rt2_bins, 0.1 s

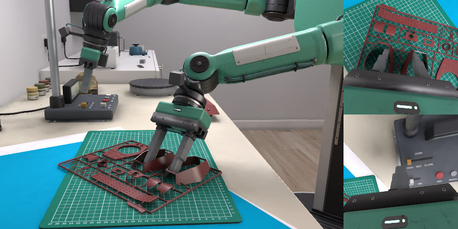R 704 -537 99, 18 -18 -97, -71 -71 0, 0. L 825 -121 24, 64 5 -77, 7 -100 0, 53. Camera 1283 297 293, -73 -63 -26, -65 76 1

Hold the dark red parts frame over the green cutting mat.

0 128 128 128 128 128 128 254 124 128 128 128 128 125 133
